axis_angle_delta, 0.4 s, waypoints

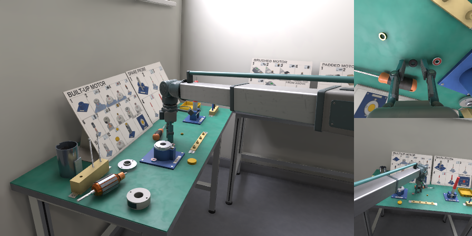R 844 -473 16, 0 0 -100, -48 87 0, 38. Base. Camera 452 498 500, 33 -88 -35, -93 -35 2

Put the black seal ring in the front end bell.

position: 0.0 0.0 0.0; gripper: 1.2
base: 0.0 0.0 0.0
